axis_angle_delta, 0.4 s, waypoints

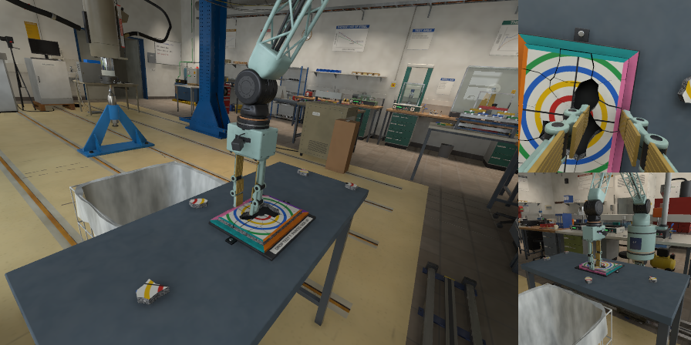R 826 60 893, 0 0 -100, 100 3 0, 51. Camera 423 563 1258, 54 -75 -37, -78 -62 9

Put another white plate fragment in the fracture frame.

position: 0.1 0.1 1.6; rotation: 0.00 0.05 -1.00 0.5
